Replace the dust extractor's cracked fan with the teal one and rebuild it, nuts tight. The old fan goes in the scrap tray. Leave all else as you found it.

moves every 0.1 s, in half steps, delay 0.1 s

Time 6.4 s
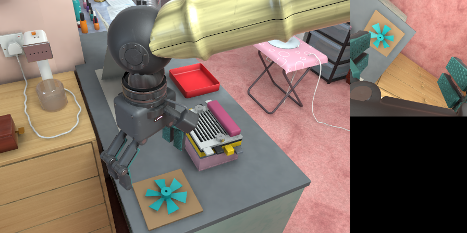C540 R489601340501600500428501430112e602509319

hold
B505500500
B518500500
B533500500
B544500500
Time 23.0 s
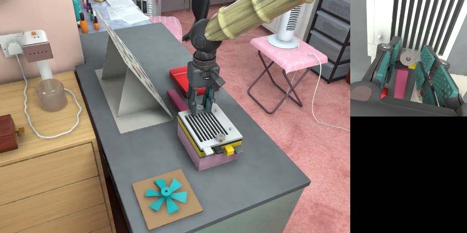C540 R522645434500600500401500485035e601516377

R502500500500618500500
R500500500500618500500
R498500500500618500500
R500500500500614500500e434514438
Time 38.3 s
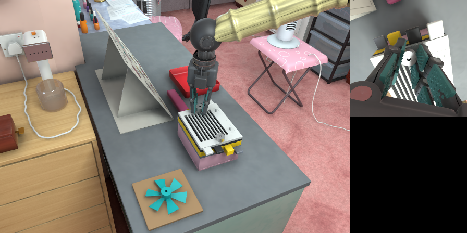C540 R522645434500600500599500487020e633544418

R501502498500390500500
R501500498500390500500e518542524
R501496498500414500500
R501486498498456500500
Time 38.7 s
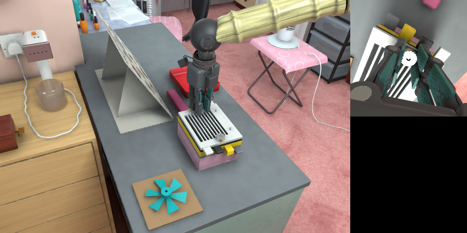C540 R522645434500600500577499564020e637552424

R501480498
R500486498
R500494498
R500498500502500500500
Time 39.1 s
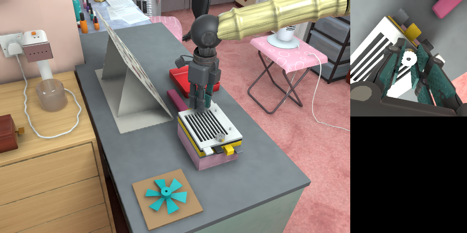C540 R522642434500600499563500578020e638554425

hold
R500500498500500500500
hold
R500500500
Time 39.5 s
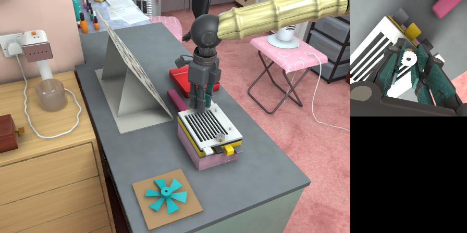C540 R522642434500600500563500578020e638553425

hold
hold
R498498499
hold
hold
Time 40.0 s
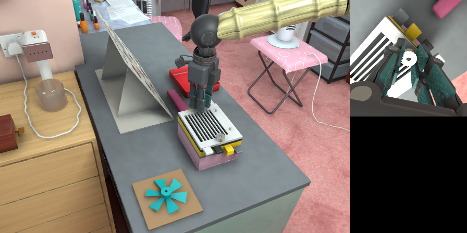C540 R522642434500600500563500578020e638553425

R500486500
R502472500500502500500
R507458496500516500500
R517456492500536500500e520474487
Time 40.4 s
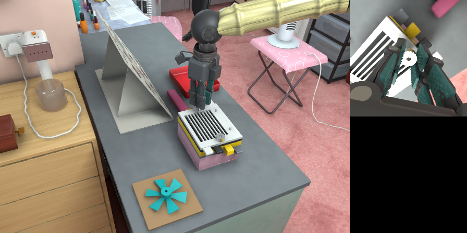C540 R522638434500600500564500577020e639552424

R530472489500564500500e527468485
R542496486500590498500e530464480
R545508483500602498500e531462476
R547508482500604500500
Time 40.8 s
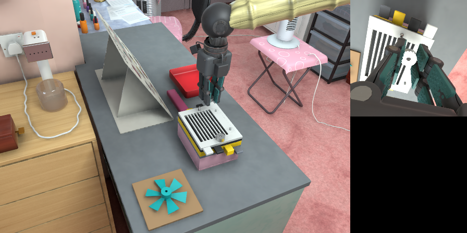C540 R530634431500600500594500533020e644545421

R549508482500606500500
R549508482498606499500e527454467
R547508482498606499500e523454466
R547508482500606498500e521452460
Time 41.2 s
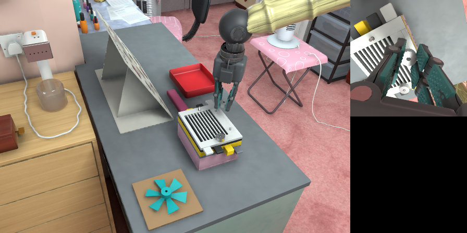C540 R540636428500600500589500455020e651536414

R549508482500606498500e515448453
R549510482500608498500e510446448
R549518482500608498500e501446446
R549532482500606498500e489448447
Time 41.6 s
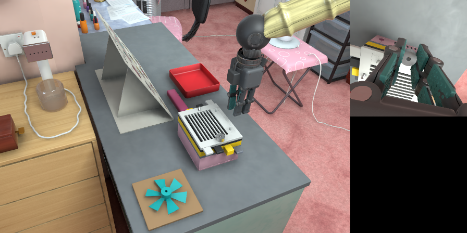C540 R551639424500600500530500404020e655525404

R547554482500606500500e471452449
R547574482500604500500e450460454
R540584486500588498500e439476467
R532584488500570498500e434490483
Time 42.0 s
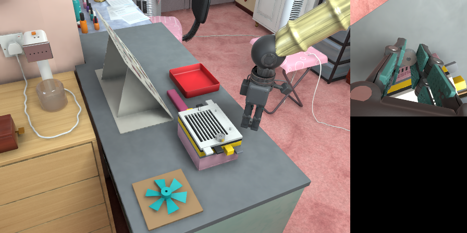C540 R562652421500600500454500411020e649515394

R519574493500540500500
R508562498
R500548500
R498532499502500500514
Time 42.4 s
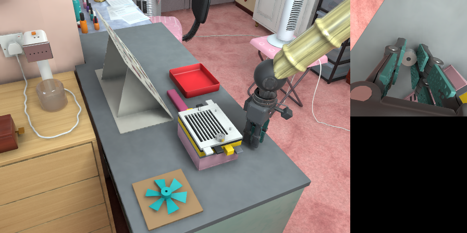C540 R565667420500600499433500425020e637516393

R500516498
hold
hold
hold
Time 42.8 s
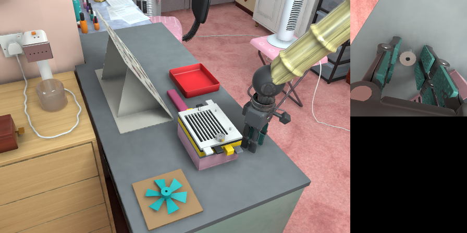C540 R565670420500600500433500425035e633517394

hold
R500476500
R500448500e539482484
R495422495500506500500
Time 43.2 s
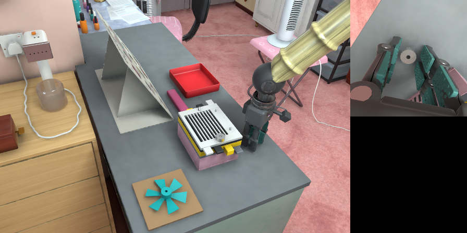C540 R565667420500600500433500426034e635516393

R490410492500516500500
R476402487500532500500
R467402481500548500503e501456434
R457418475498562500500e472458428
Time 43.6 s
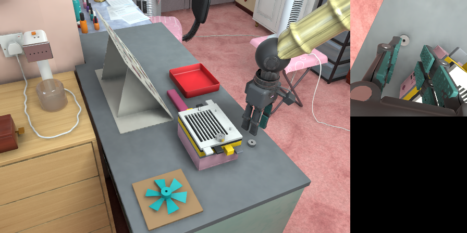C540 R562647418500600500421500439034e642508383

R450440471498574500504e442462421
R438462466500588498500e416468415
R433478461500598498504e398478409
R433486461498600500500
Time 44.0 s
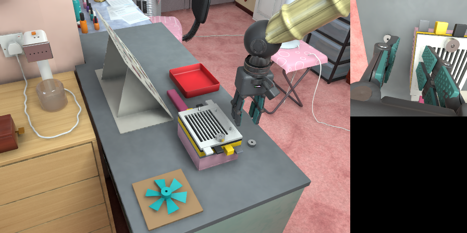C540 R550635411501600500400501494043e631500366

R435488462499598502500
R440488465500590502500
R450490471500576500500
R471494482500544500500
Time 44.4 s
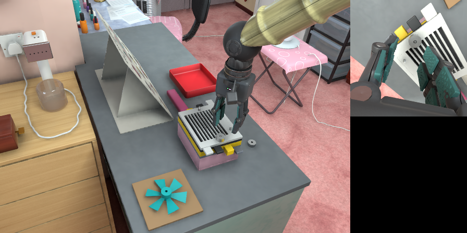C540 R537633403500600500420500560044e609498345

hold
hold
hold
R498522500500500500494
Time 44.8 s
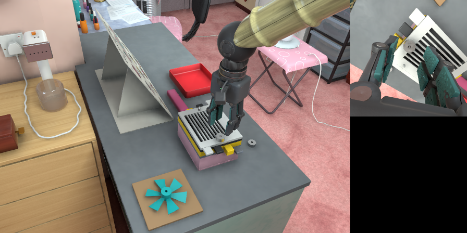C540 R535632402500600500428500570044e604498339

R498542500500500500492
R499546502e484514527
R500538502
R502530500
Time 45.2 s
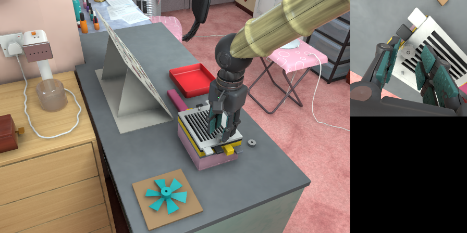C540 R535640402501600500428500570036e601501342

R501526498
R500516498
hold
hold
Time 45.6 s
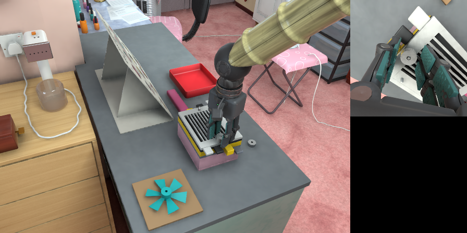C540 R535645402500600500428500570036e598502345

R500498500500500500464
hold
R500500500
hold
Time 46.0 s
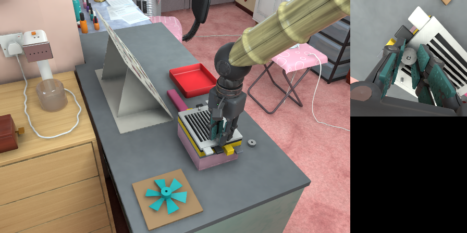C540 R535645402500600500428500570022e598502345

hold
hold
R500502500500452500500
R500502500500402500500
R500504500500382500500e569504590
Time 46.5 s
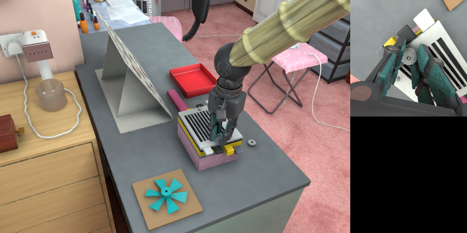C540 R535645402501600500414500550021e600502347

R502504500498380500500
R502504500498380500500
R502504500498380500500
R502504500498380500500
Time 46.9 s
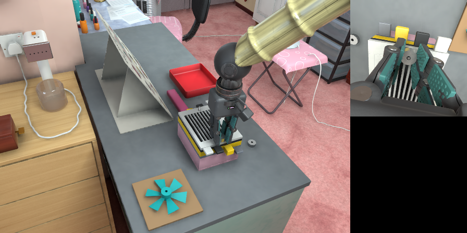C540 R535645402501600501407501464021e614504366

R502504500498380500500e565542598
R502504500498380500500
R502504500498380500500e557554593
R502504500500380500500
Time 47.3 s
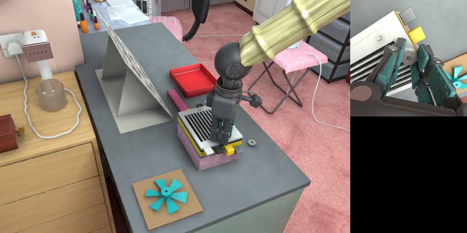C540 R535645402500600500469500405021e627511385

R502504500500380500500e549560583
R500504500500382500500
R500504500498380500500
R500504500498382500500e534564564
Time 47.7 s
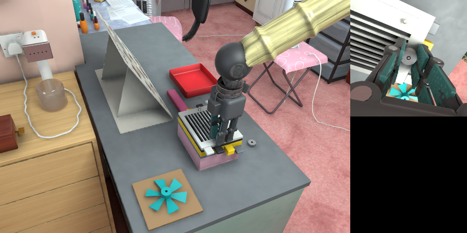C540 R535645402500600501555500416021e637523401

R500504500500386500500
R500504502500388500500e525560552
R500504500500386500500
R499504502498386500500
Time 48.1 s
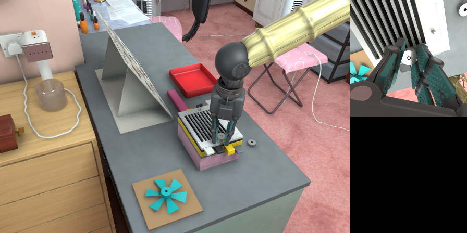C540 R535645402500600500599500486021e643535413

R498506500498390500500e515554537
R498506500500392500500
R498506500500392500500e512548532
R500506500500390500500
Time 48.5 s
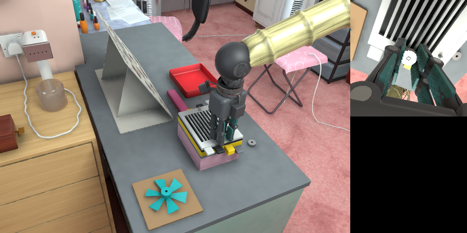C540 R535645402501600500577499564020e646545421

R500506500500392502500
R500506500500404500515e507538521
R500506500498444500500
R498506500498482500500
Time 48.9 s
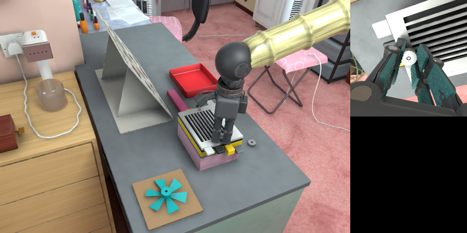C540 R535645402501600500516500599027e648554426

hold
R498502499500514500500
R498500500500554500500
R500498498500590500500e496468483
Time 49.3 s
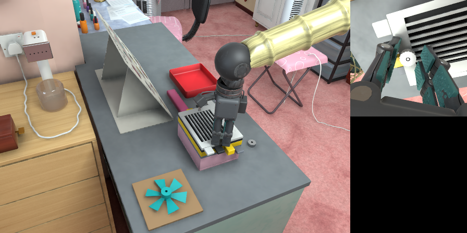C540 R535645402500600500522500598036e648555426

R501498496500606500500
R500498498500608500500e492460477
R500498500500608500500
R500498500500608500500e489458472
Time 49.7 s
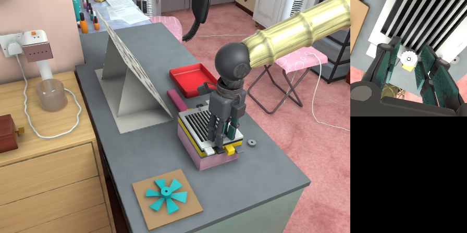C540 R535645402500600500584500554035e646547422

R500498498500608500500
R500500500500610500500
R498498500500612500500e480450460
R500498498500612500500
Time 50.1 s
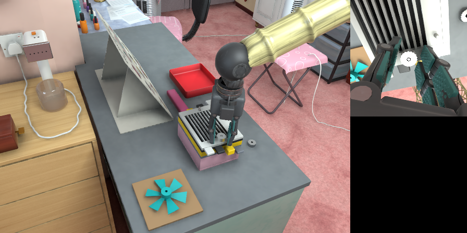C540 R535645402500600500597500474035e643537414

R500500498500614500500e474448453
R500498498500618500500
R498498500500618500500
R498498500500618498500e461446433
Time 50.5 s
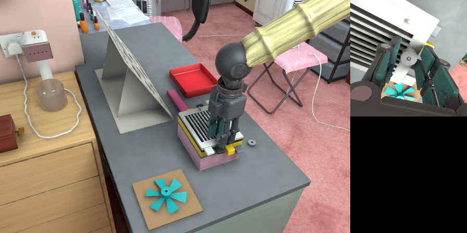C540 R535645402500600500552500415035e638525404

R500498498498618500500
R500500498500618500500
R500498500500618500500e446450420
R498498499500618500500
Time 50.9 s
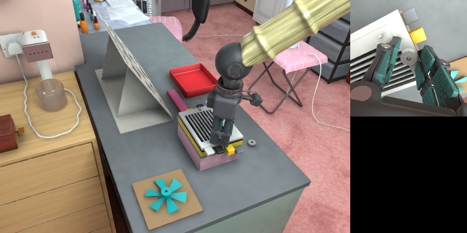C540 R535645402500600500456500410035e629513388

R500500500500618500500
R500500500500618498500e441470416
R500498498500616498500
R500500500500618500500
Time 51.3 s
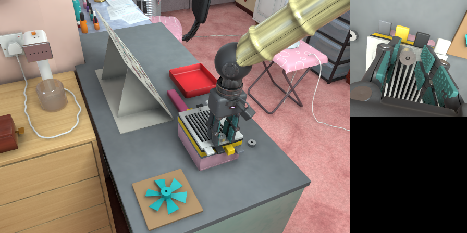C540 R535645402500600500402500478035e617505369

R500500500500618500500
R500498498500618500500e437494418
R500500500500596500500
R500500500500548500500
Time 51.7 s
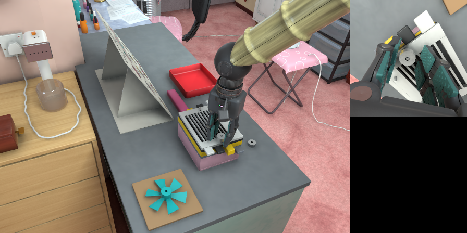C540 R535645402500600500421500561035e603502350

R500500500500512500465
hold
hold
hold
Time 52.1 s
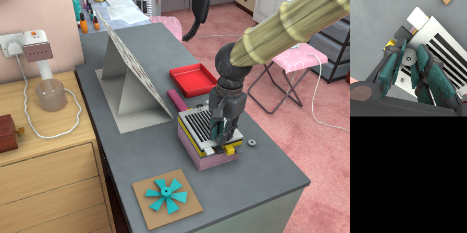C540 R535645402500600500429500570020e600502346

hold
hold
R498500500500450500500
R498500500500400500500
R500500500500382500500e569506590
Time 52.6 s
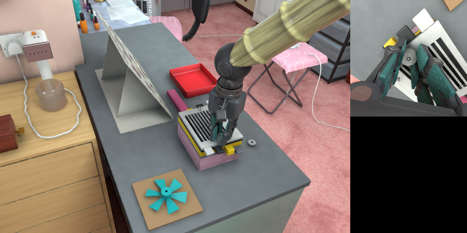C540 R535645402501600500414501551020e601502349

R500500500500380500500
R498500500498380500500
R498500500498380500500
R498500500498380500500
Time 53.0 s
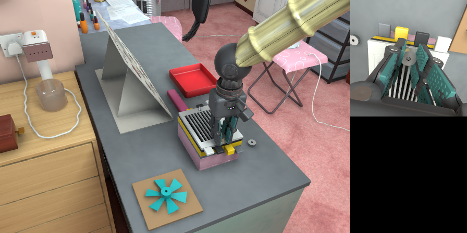C540 R535645402501600501406501465020e615504367

R498500500498380500500e567544599
R498500500498380500500
R498502500498380500500
R498502500498380500500e556558587
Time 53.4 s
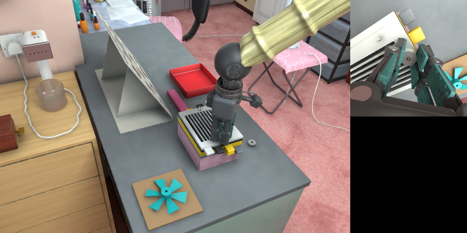C540 R535645402501600501469501405020e627512386

R498502500498380500500
R500502500498380500500
R500502500498380500500e542564572
R498502500498384500500
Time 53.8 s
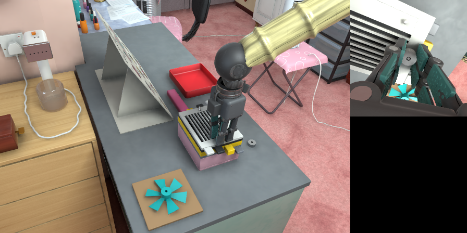C540 R535645402501600501555500416020e637524402

R498502500498386500500
R498502500498384500500e527562551
R498502500498386500500
R500502500498388500500
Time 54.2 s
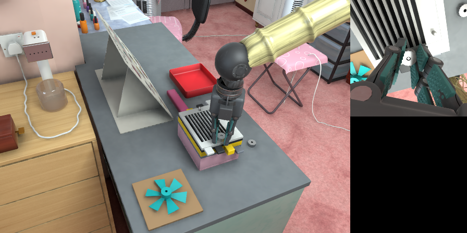C540 R535645402501600501599500487020e643536414

R500502500498390500500e518552539
R500502500500390500500
R500502500500390500500e512548532
R500502500500392500500
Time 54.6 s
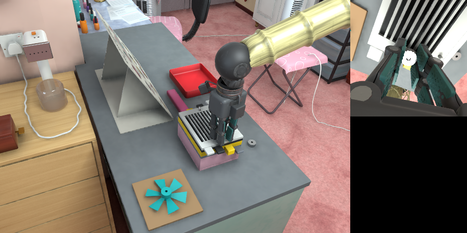C540 R535645402500600500577499564020e646546421

R500504500500390500500
R500504500500404500515e507538521
R500504500500446500500
R500504500500482500500
